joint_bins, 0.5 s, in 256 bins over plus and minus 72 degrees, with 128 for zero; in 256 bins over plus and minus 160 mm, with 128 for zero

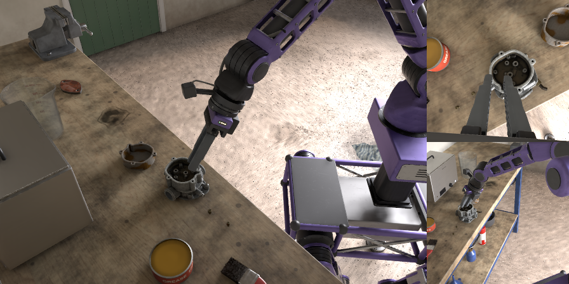R joints -4 33 32 94 -29 30 -140, 586 298 997, 42 26 -87, 20 -96 -19, 17. Torso joints 92. Camera 490 824 1548, 7 -73 -68, -100 -10 0

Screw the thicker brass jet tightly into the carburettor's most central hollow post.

100 142 108 92 149 176 210 53 128
